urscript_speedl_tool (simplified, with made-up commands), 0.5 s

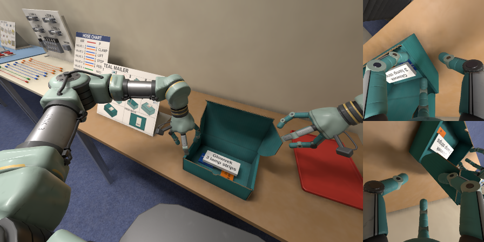R 351 363 348, -52 81 28, -71 -59 39, 66, tips 0 -41 147, 35 20 146, -36 21 147. L 20 457 394, 16 98 -9, -86 19 48, 66, tips 0 41 147, 35 -20 147, -36 -21 146. Base. Head 20 40. Camera 1349, 0 65 76, 100 0 0

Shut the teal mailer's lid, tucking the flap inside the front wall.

right: speedl(in_tool([0.077, 0.052, 0.059, 0.01, -0.18, -0.19]), a=5)
right: rq_move(137)
right: set_thumb([0.000, 0.000, 0.000])
right: set_index([0.000, 0.000, 0.000])
right: set_middle([0.000, 0.000, 0.000])
left: speedl(in_tool([0.000, 0.001, 0.000, 0.00, 0.00, 0.00]), a=5)
left: rq_move(135)
left: set_thumb([0.000, 0.000, 0.000])
left: set_index([0.000, 0.000, 0.000])
left: set_middle([-0.001, 0.002, 0.001])
set_base([0.000, 0.000, 0.000])
set_head([0.00, 0.00])
